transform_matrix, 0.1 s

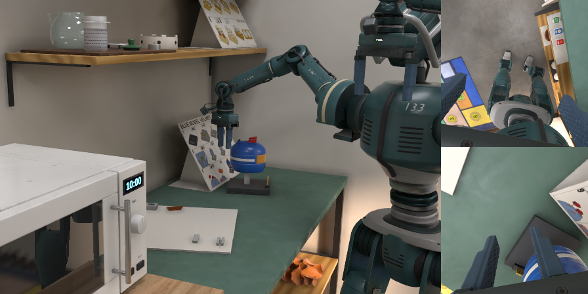R 91 -740 213, -1 1 -100, 0 -100 -1, 38. L 332 118 508, 0 0 -100, 0 -100 0, 110. Base. Camera 1262 796 619, -59 -78 -21, -80 60 2
right matrix: 1.000 -0.002 -0.007 0.091 -0.002 -1.000 0.005 -0.740 -0.007 -0.005 -1.000 0.213; gripper: 0.038
left matrix: 1.000 0.001 0.000 0.332 0.001 -1.000 -0.001 0.118 0.000 0.001 -1.000 0.508; gripper: 0.110
base: 0.000 0.000 0.000

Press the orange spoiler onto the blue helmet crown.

right matrix: 0.966 0.257 0.001 0.145 0.257 -0.966 0.003 -0.734 0.001 -0.003 -1.000 0.185
left matrix: 1.000 0.001 0.000 0.333 0.001 -1.000 -0.001 0.118 0.000 0.001 -1.000 0.508
